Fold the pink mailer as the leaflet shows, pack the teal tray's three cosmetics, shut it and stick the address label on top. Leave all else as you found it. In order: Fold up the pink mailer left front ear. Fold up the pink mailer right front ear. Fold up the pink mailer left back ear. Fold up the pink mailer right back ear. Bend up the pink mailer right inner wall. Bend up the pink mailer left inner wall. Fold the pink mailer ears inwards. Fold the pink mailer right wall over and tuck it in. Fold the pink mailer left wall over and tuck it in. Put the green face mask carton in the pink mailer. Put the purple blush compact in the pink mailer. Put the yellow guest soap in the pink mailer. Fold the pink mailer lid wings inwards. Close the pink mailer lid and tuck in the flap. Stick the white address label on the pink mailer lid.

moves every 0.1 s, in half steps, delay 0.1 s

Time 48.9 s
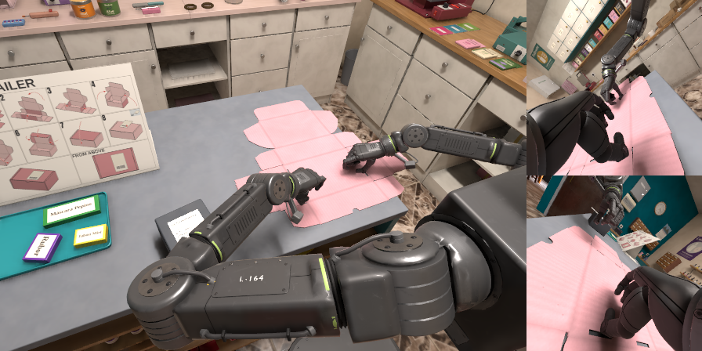C548 R577673411467595499406467494014t514520590i514559591m505536563r492533555l482533550e680630385 L541659376530592524429539441014t514480590i514442592m505464563r492467555l482468550e473614291

L551522521494500508500
L561532525490500515500
L563542524489500516500
L559546524490500515500
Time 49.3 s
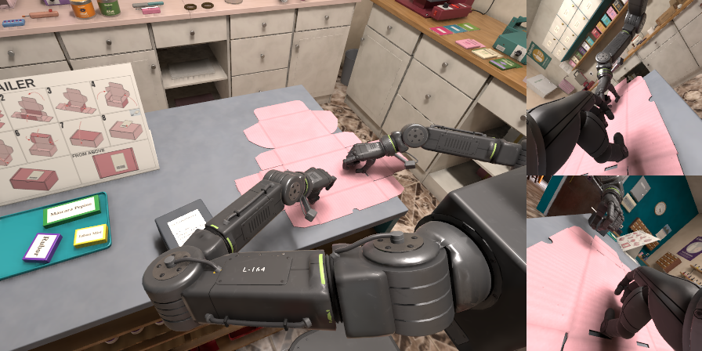C548 R577673411467595499406467494015t514520591i514559591m505536563r492533555l482533550e680630385 L550664379527594522428535440014t514480590i514442592m505464563r492467555l482468550e476619298

L545548519492498512500
L533548513494498508500
L520540506
L510526502498500503500
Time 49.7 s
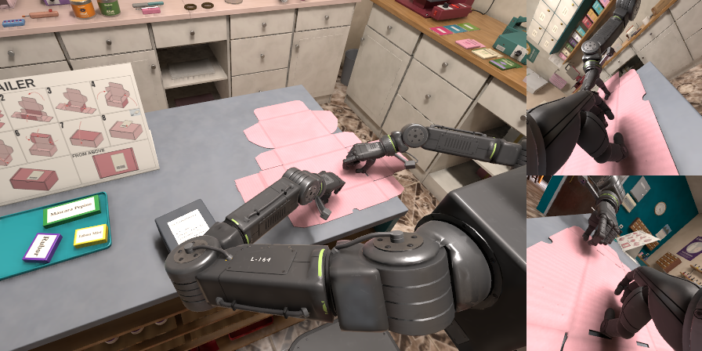C548 R577673411467595499406467494015t514520591i514559591m505536563r492533555l482533550e680630385 L557671382521596517426527438014t514480590i514442592m505464563r492467555l482468550e480626306

L498494499
L489456495
R498504496 L469430488
R502488497 L444424479
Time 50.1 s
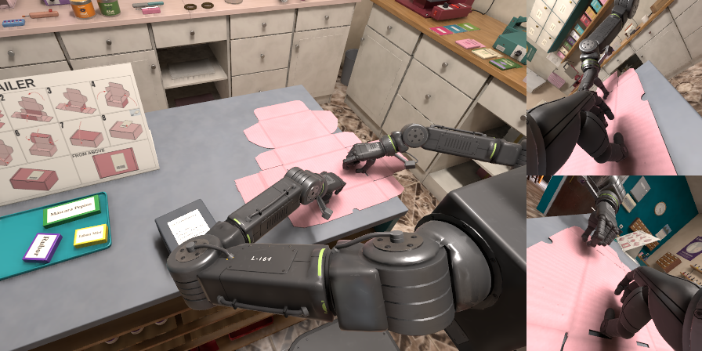C548 R577673411467595499406467494015t514520591i514559591m505536563r492533555l482533550e680630385 L557670382520597517426526438014t514480590i514442592m505464563r492467555l482468550e481627307

R519476494498500506500 L426430473
R550468488499500512500 L417436469
R584472480500500514500t500500499 L419442483501500498500
R609484473499500516500 L428454513502500497500
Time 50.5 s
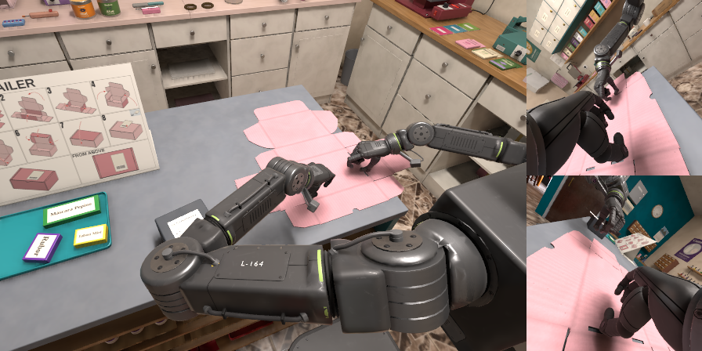C548 R581670410464593498407464494014t515520591i514559591m505536563r492533555l482533550e683629383 L545659378520597517426526438014t514480590i514442592m505464563r492467555l482468550e475617300

R619494473499500519500t499500500 L440470551503500495500e497484515
R620504474498500520500 L454490585505500493500
R609512476497498522500r500500501 L478510594505500493500
R590520479498498523500 L509534582506500495500
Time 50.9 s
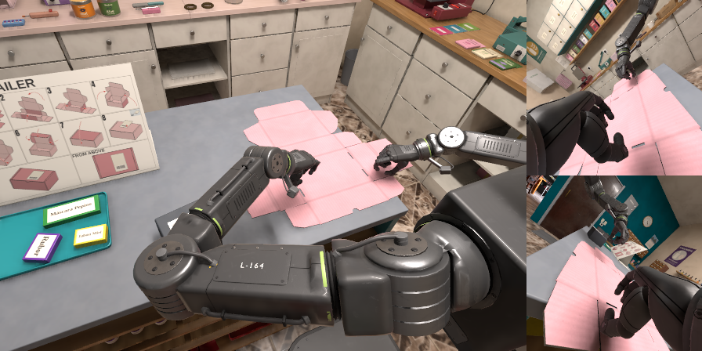C548 R600669406455589498411455495014t514520591i514559591m505536563r492533555l482533550e699624373 L536654387523596518426529439014t514480590i514442592m505464563r492467555l482468550e474613299

R563530483499500526500e527508451 L535554558506500495500
R538540487498500528500e504536459 L551570535506500495500
R518540491498500523500e491548467 L551572518
R506528495499500516500 L536568508
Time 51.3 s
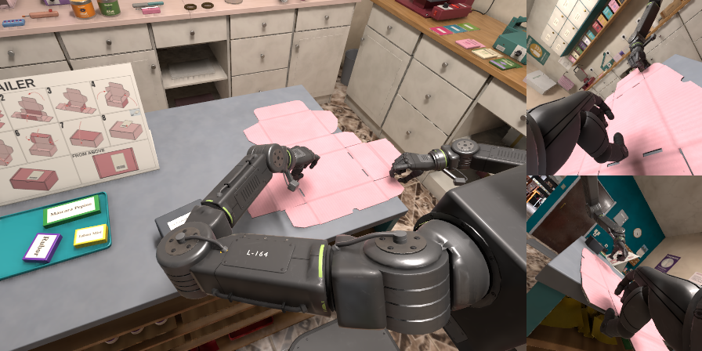C548 R610674404442582496419442495014t514521591i514559591m505536563r492533556l482533550e705624364 L541662397526594521427533440014t514480590i514442592m505464563r492467555l482468550e478620309

L519562501
L508556498
L502546497
hold
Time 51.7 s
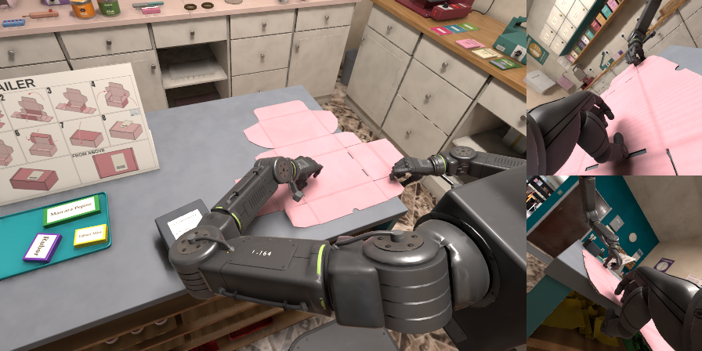C548 R610676403438579496422438495014t514521591i514559591m505536563r492533556l482533550e704629361 L544673398527594521428534440014t514480590i514442592m505464563r492467555l482468550e481626311

L501514496
hold
hold
Lt501502501
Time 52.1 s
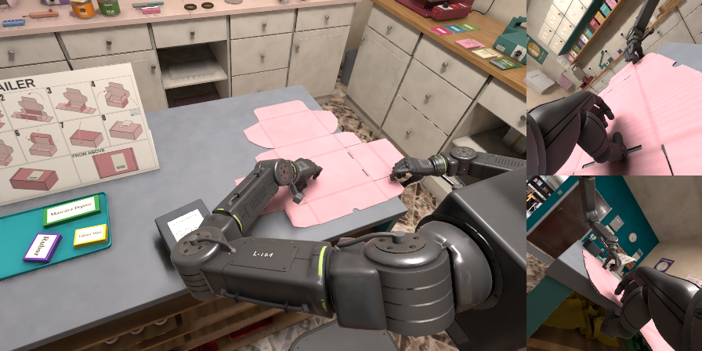C548 R610676403438579496422438495014t514521591i514559591m505536563r492533556l482533550e704629361 L544673398525594521427533440013t513478590i514442592m505464563r492467555l482468550e482627311

hold
hold
R497500501
Lt501503502
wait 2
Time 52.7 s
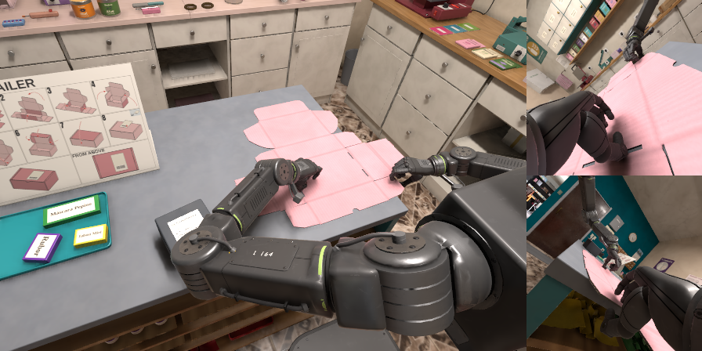C548 R610676403438579496422438495014t514521591i514559591m505536563r492533556l482533550e703630361 L544673398525595521427533440013t514479590i514442592m505464563r492467555l482468550e482626311

R498476503502498487500 L502500494502498497500t501504501
R495456504503496475500 L500490486501498498500
R481450499503496468500 L489484466499496502500
R465458488503498468500 L475480441495498504500
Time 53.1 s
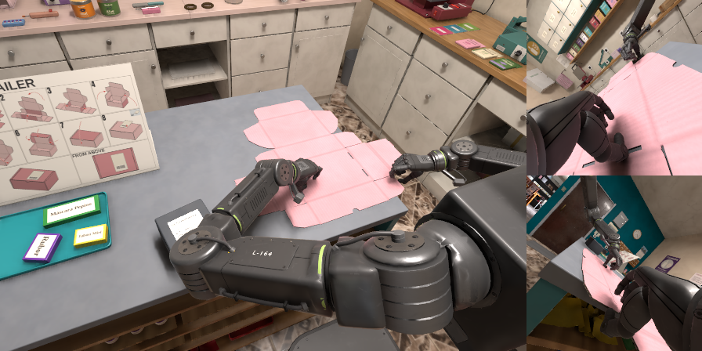C548 R609673404445583496417445494014t514521591i514559591m505536563r492533556l482533550e704626363 L544673397525595521428532439016t514481591i514442592m505464563r492467555l482468550e481626311

R444470476502500472500 L458482417493498507500t500499499
R428480470503500475500 L448488403490500510500t499498499
R419486466502500480500 L442496397489500512500
R416492466503500482500 L441500403490500510500
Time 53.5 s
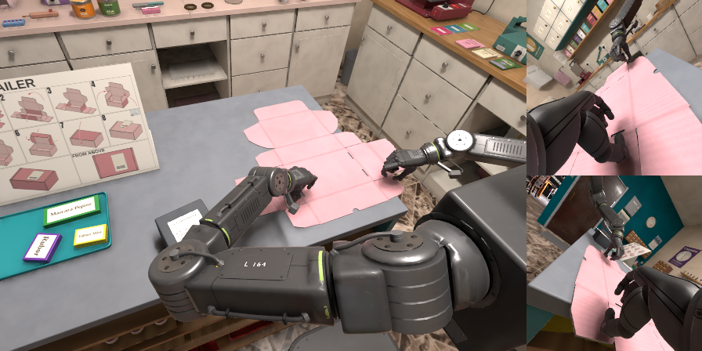C548 R601669401459591496409459493014t514521591i514559591m505536563r492533556l482533550e703621370 L537671384520596518427527437015t514481591i514442592m505464563r492467555l482468550e477621301

R424500469 L446506419493500507500t500499500
R434508472500502493500e456524533 L456512438
R456516479 L471516461
R475524487501500498500 L484520477
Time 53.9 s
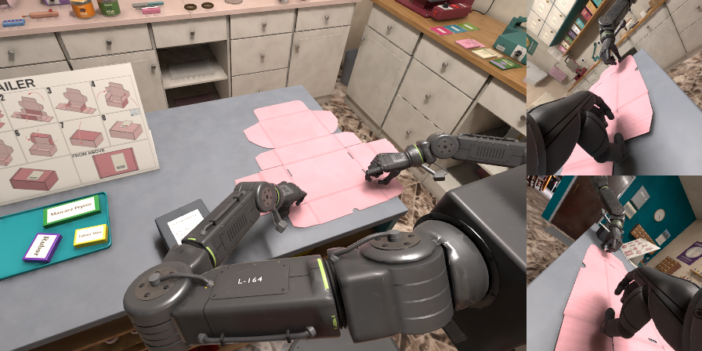C548 R589669396466594497406465493014t514521591i514559591m505536563r492533556l482533550e695625376 L528672371516598515426522436015t514480591i514442592m505464563r492467555l482468550e473614288

R490530493 L495520489e501498503
R498532496 L501520496
R499524497 L503514499499500502500
hold
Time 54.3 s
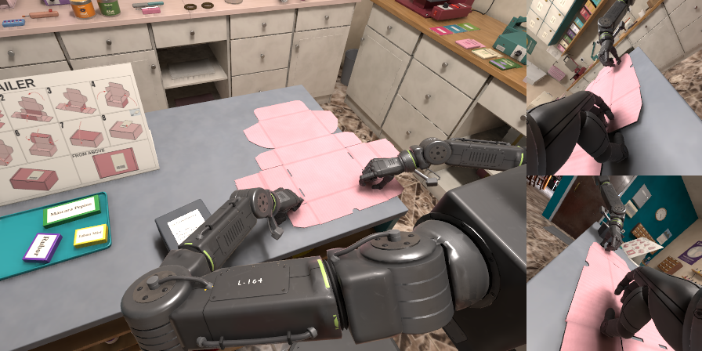C548 R586673395466594497406466492014t514521590i514559591m505536563r492533556l482533550e692627377 L527675370516598514426522436014t514480590i514442592m505464563r492467555l482468550e473613286

hold
Rt501498500
hold
Rt501498501
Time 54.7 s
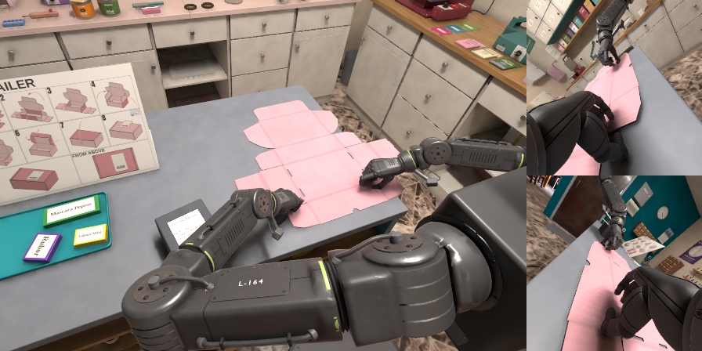C548 R587673395467594498406467492013t514522590i514559591m505536563r492533556l482533550e692627378 L527675369516598514426521436014t514479590i514442592m505464563r492467555l482468550e473613287

R498514496 L508504503t501501501
R493516495t501497502 L517504507
R492516494 L525502510
L528502509
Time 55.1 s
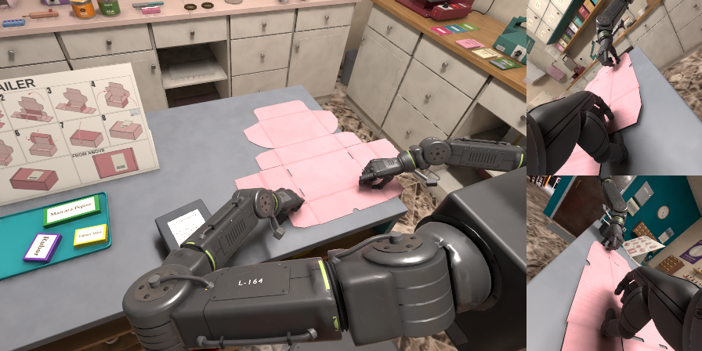C548 R586673395468595498406468492015t513520591i514559591m505536563r492533556l482533550e692627378 L528675370515598514426521436014t514479590i514442592m505464563r492467555l482468550e473613288

L523496509
R498516496t502499500 L520484506t501500501
L515478506
Rt503499500 Lt502498500
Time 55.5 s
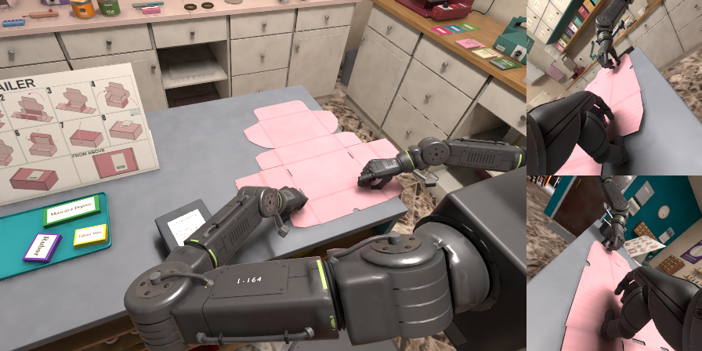C548 R585673394468595498406468492016t513519591i514559591m505536563r492533556l482533550e691628378 L530674371515598513426520436018t513483592i514442592m505464563r492467555l482468550e473614289

Rt503500500 Lt503496499
L509496504t503495498
Lt503493497
Lt503492497
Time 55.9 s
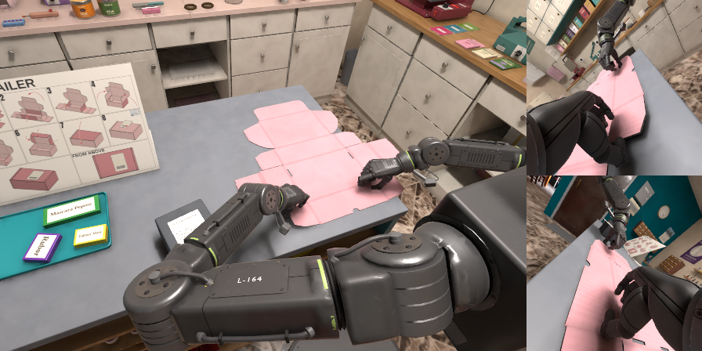C548 R586674395468595498406468492015t513520591i514559591m505536563r492533556l482533550e691628378 L531672371516598513426521436019t513484592i514442592m505464563r492467555l482468550e473614289

Rt503500500
Lt504491497
Lt504490497
L512488504
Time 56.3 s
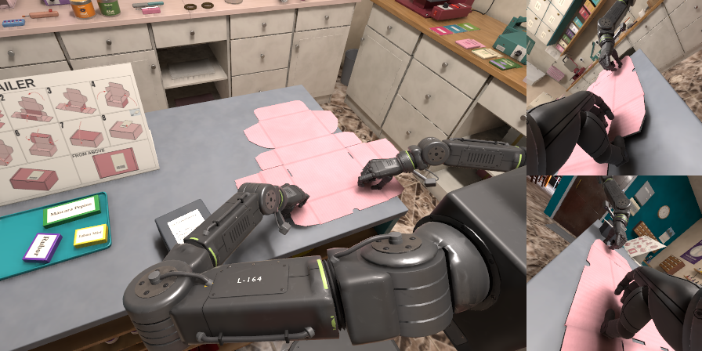C548 R586674395468595498406468492015t513520591i514559591m505536563r492533556l482533550e691628378 L531672371516598514426521436018t513483591i514442592m505464563r492467555l482468550e473614289

Rt504501500 L518474505
L523462509
L529458510
L533458513502500497500t504491499
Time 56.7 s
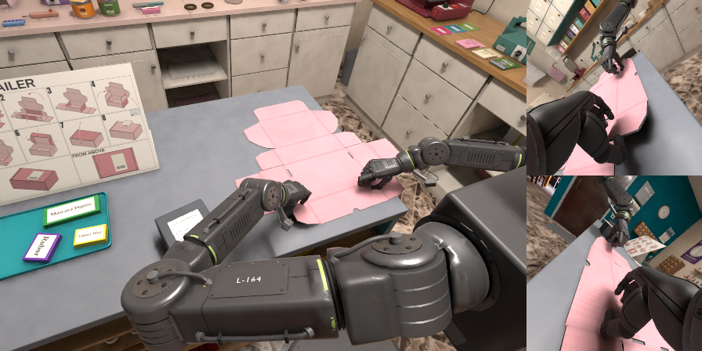C548 R586674395468595498406468492015t514520591i514559591m505536563r492533556l482533550e691628378 L532668371516598514426521436016t514482590i514442592m505464563r492467555l482468550e473613289

L535460512506500492500t504492500
L539466515514500483500
L540472516520500475500
L539478515523500474500t501498500
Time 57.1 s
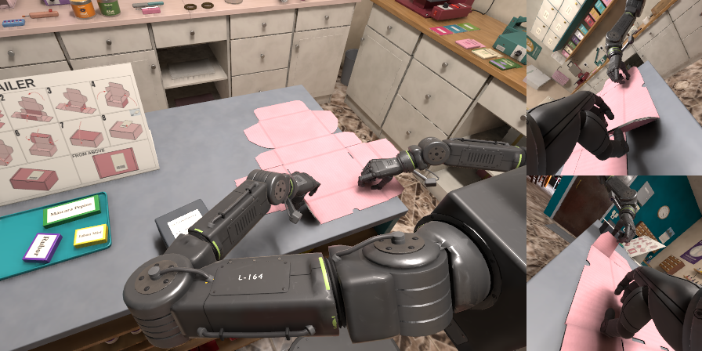C548 R586674395468595498406468492014t514521590i514559591m505536563r492533556l482533550e691628378 L537662374521596518427527437010t517475589i514442592m505464563r492467555l482468550e473612291

Rt503500500 L539488515519500479500t499500500
L542500517511500488500t499501500
Rt503500500 L545512519500500500500t498502500
L554524520492500509500t498503501
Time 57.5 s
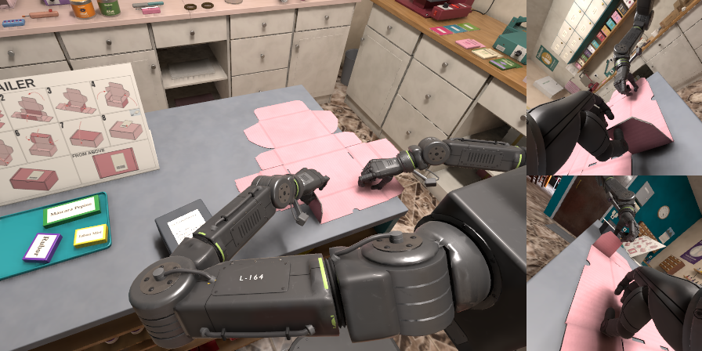C548 R586674395468595498406468492014t514521590i514559591m505536563r492533556l482533550e691628378 L544660377531591526430540441010t516475590i514442592m505464563r492467555l482468550e474615291

L562536526488500514500
L562544526487498515500t499503501
Rt503499501 L556548524490498515500
L542550517492498512500
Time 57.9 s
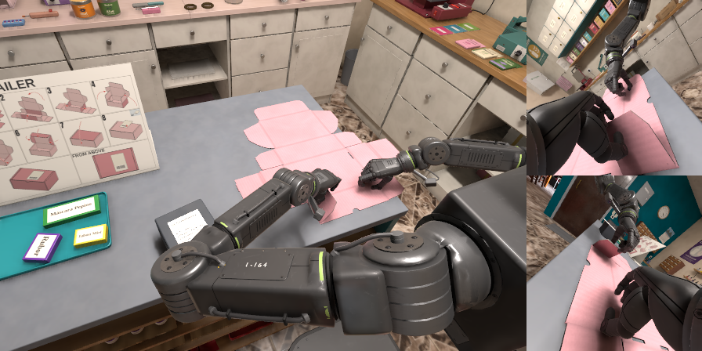C548 R586674395468595498406468492014t514521590i514559591m505536563r492533556l482533550e691628378 L554666380524595520428531438013t514479590i514442592m505464563r492467555l482468550e477622301

L529548510494500508500
L518538505t500501500
Rt503498500
L498486499
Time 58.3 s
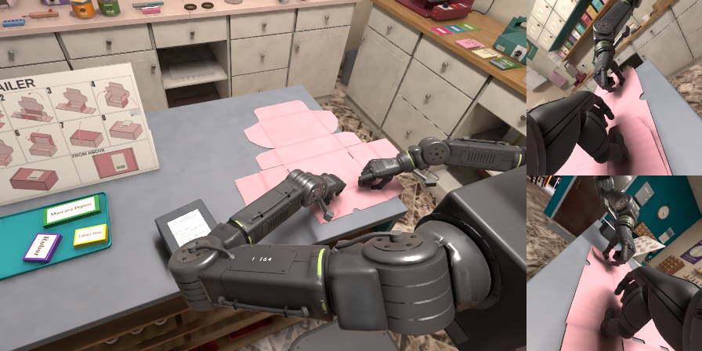C548 R586674395468595498406468492014t514521591i514559591m505536563r492533556l482533550e691628378 L558673382520597517427526437014t514480590i514442592m505464563r492467555l482468550e481628307

L489454495e484470499
R501502496 L465430488
R505486496 L442426475
R522476503497502508500t503498501 L424430469
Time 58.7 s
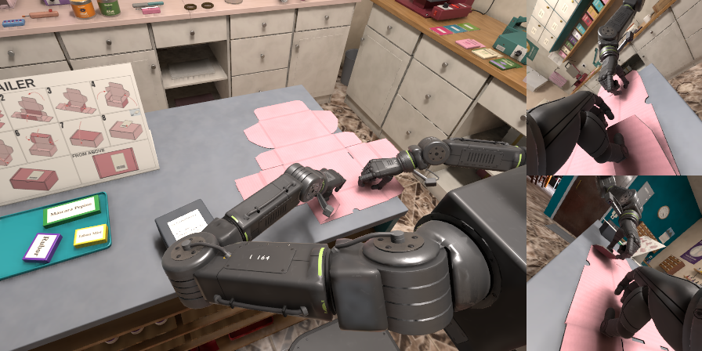C548 R586673395468595498406468492014t515521590i514559591m505536563r492533556l482533550e691628378 L555666381520597517427526437015t514480591i514442592m505464563r492467555l482468550e479624307

R544468514499502512500 L418434468t500499500
R569474523499500516500t499500500 L420444489501500498500
R586486530497500518500t497501500 L427458518502500497500
R591498537498500520500 L440474558503500495500
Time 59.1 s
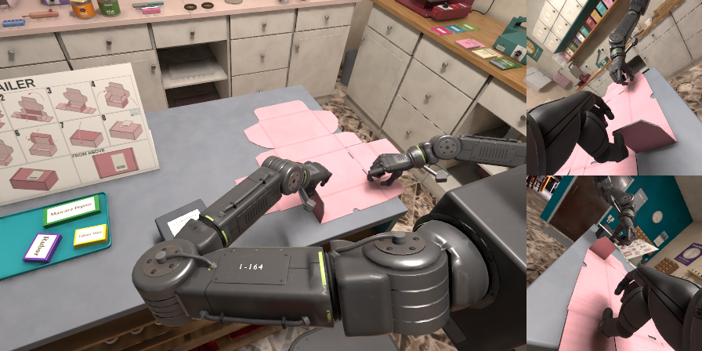C548 R593669397462592497408462493016t516519591i514559591m505536563r492533556l482533550e697624375 L542656378520596517427526437014t514480591i514442592m505464563r492467555l482468550e474614297

R590506538500500522500 L454492587505500493500
R578514532498500523500 L484514593507500493500
R563522524498500523500 L514538578507500493500
R543532515499500526500 L540558555
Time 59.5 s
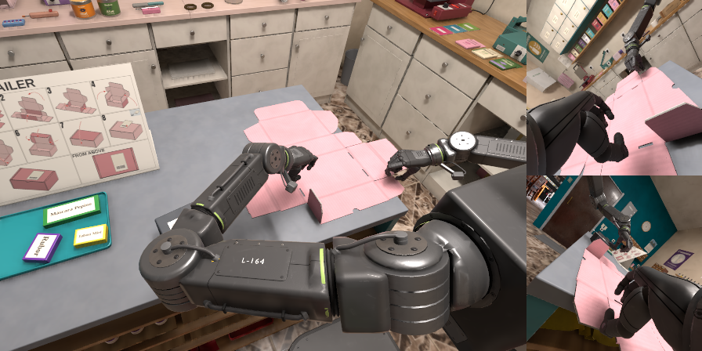C548 R606670403451587496413451493015t514520591i514559591m505536563r492533556l482533550e704621368 L536655391524595519428531438014t514480591i514442592m505464563r492467555l482468550e475615302

R523542506498502528500 L553570532505498496500
R510536500498502523500 L547572516
L531568504
R501510498 L514560500503500499500e516526509
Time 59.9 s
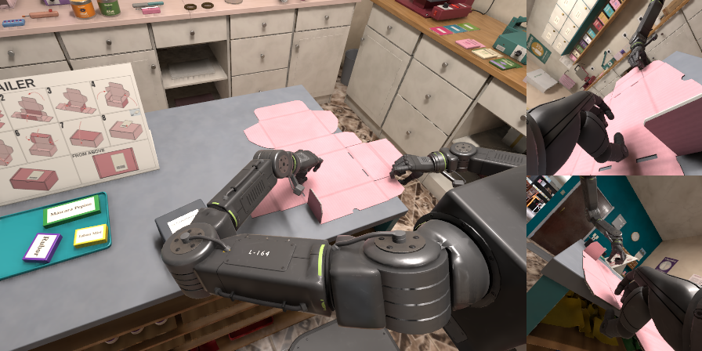C548 R610676405440579495421439494015t514520591i514559591m505536563r492533556l482533550e704627363 L543666397526594521429534439014t514480591i514442592m505464563r492467555l482468550e479622310

L507556497e512520504
L502542497
hold
hold
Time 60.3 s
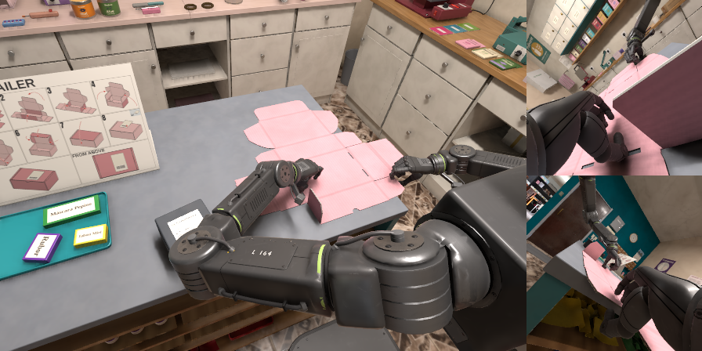C548 R610676404438579495422438494015t514520591i514559591m505536563r492533556l482533550e703629362 L544673397526594522429534439014t514479590i514442592m505464563r492467555l482468550e481626311

hold
L500514500t501502501
hold
R492498497 L503514499t501503501
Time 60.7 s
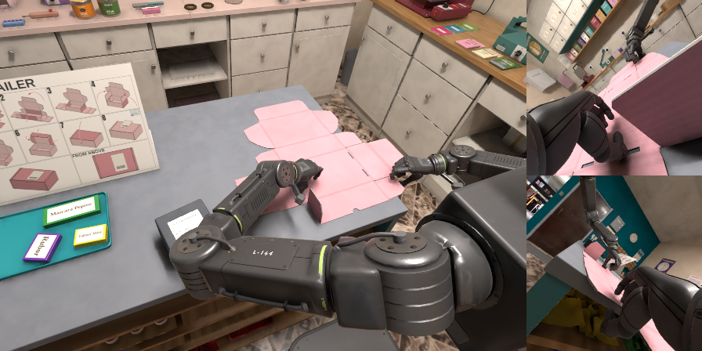C548 R610677404438579495421438494015t514520591i514559591m505536563r492533556l482533550e703629362 L544673397525594522428533439013t514478590i514442592m505464563r492467555l482468550e481625311

R472498491 L506514502t500503501
R457494485501498498500 L509516504t500503501
R462484488500498493500 Lt500503501
R476470493502500487500e505468525
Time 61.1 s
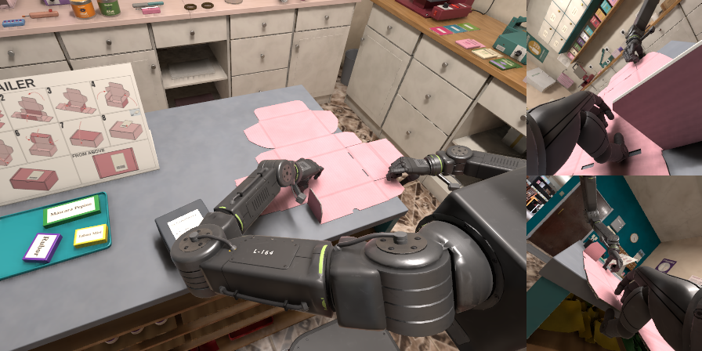C548 R606676403439579495421439494015t514520591i514559591m505536563r492533556l482533550e702630363 L545674398524595522428533438014t514480591i514442592m505464563r492467555l482468550e482626312

R485460497501500481500 L504514498
R486454495500500478500
R480452494502500477500 Lt500501500
R475452490502500477500
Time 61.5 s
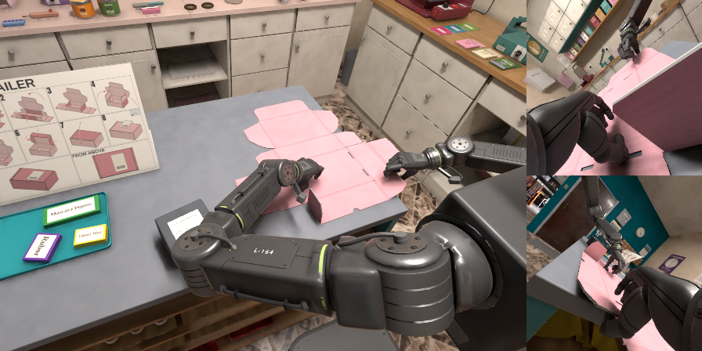C548 R604670402448585496415447493016t514519591i514559591m505536563r492533556l482533550e703624367 L545674398524595522428532438016t514481591i514442592m505464563r492467555l482468550e482626312

R467454487503500478500t500502499
R460458484503500482500 Lt499500500
R454464483502500487500
R449472479500500490500
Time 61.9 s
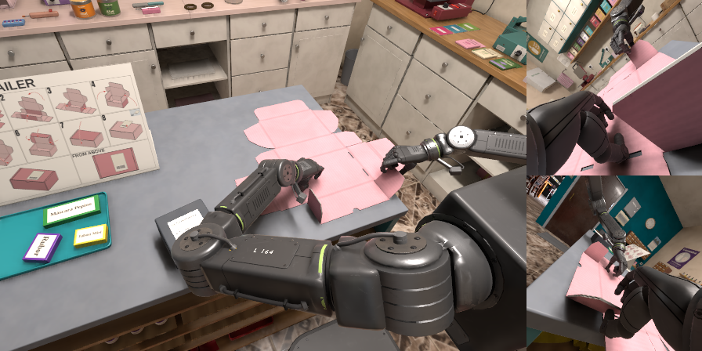C548 R599663400458591497410458492015t514520591i514559591m505536563r492533556l482533550e702618372 L545674398524595521428532438015t514481590i514442592m505464563r492467555l482468550e482626312

R446484480500500493500 Lt500500501
R443500477501500491500
R435518474502500487500
R432536472500502483500
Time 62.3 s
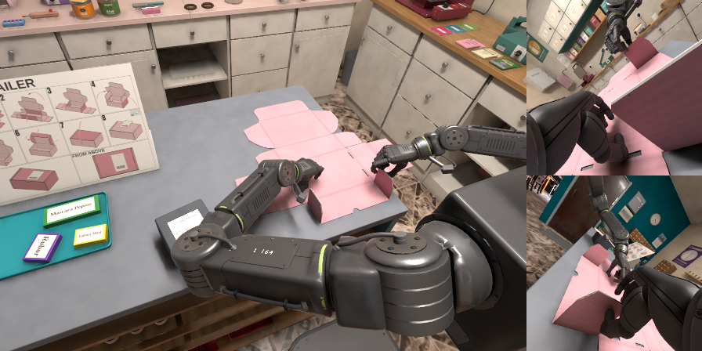C548 R590661396463593497408463492015t514520590i514559591m505537563r492533556l482533550e697620377 L545674398524595522428533438015t514480591i514442592m505464563r492467555l482468550e482626312

R437548476500502483500m501500500
R449550479500502486500e447536524 Lt500499500
R464548485502500490500t501501500
R475544490503500492500
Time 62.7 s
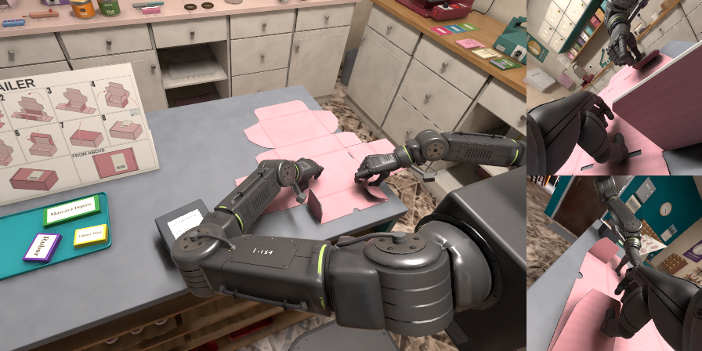C548 R581669392472596497404471493014t514521590i514559591m506537563r492533556l482533550e688626382 L545674398524595522428533438015t514480591i514442592m505464563r492467555l482468550e482626312

Rm499500500
R497506498 Lt499500500
R508470503
R520440509t500499502 L503508499
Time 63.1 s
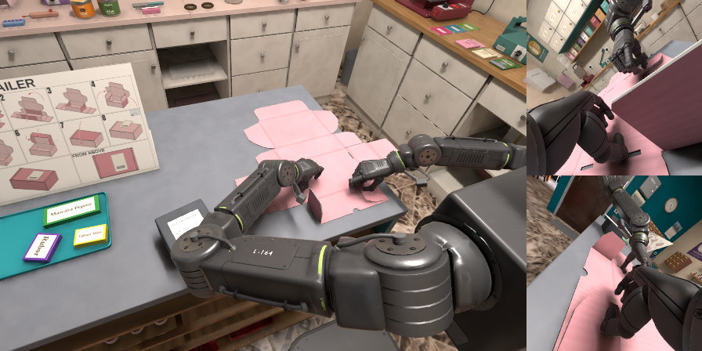C548 R579672392474597498404474492013t514522589i514559591m505537563r492533556l482533550e684629383 L545674398524595522428533438014t514480591i514442592m505464563r492467555l482468550e482626312

R548426521 L501494498
R570426529 L492480502
R583434535 L466472513500500500500
R574438544 L440472527498500503500
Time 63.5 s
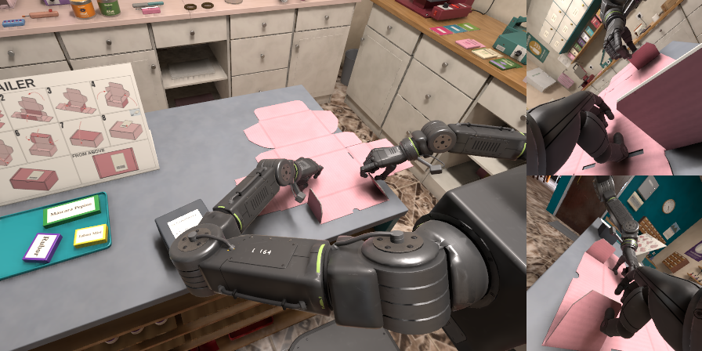C548 R586662396474597498404474493014t514521591i514559591m505537563r492533556l482533550e690622383 L544672398525594522428533439014t514480591i514442592m505464563r492467555l482468550e481626312

R548450560498498503500 L417484540494500505500
R515466581498498506500 L401494551494500505500t501500500
R478484602500500507500 L393502557493500507500
R451500612500500507500 L390508560494500508500
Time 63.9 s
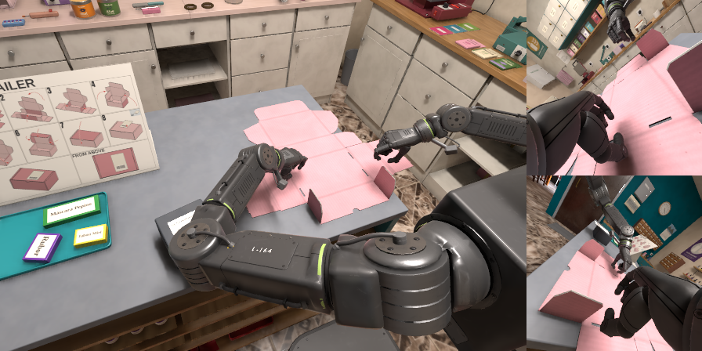C548 R593654406472596497404472492014t514521591i514559591m505536563r492533556l482533550e696615381 L531670405523596519427529438014t514480591i514442592m505464563r492467555l482468550e481624313

R434518613500500507500 L393510557493500510500
R423530607500500507500e391540551 L401510551494500508500
R418542601 L420512542494500508500
R416548597502502504500 L440516531
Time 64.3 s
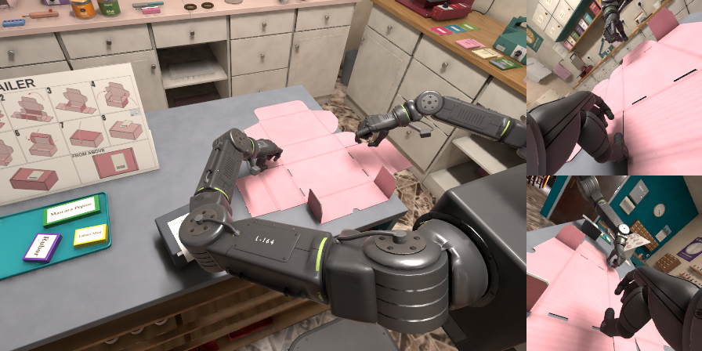C548 R583657425468595496406468492014t514521591i514559591m505537563r492533556l482533550e682622388 L513672414519597515426524437014t514480591i514442592m505464563r492467555l482468550e484624321

R417552591502502504500 L465522519498498506500
R425554580 L483524510
R445554559 L495516504
R465556537
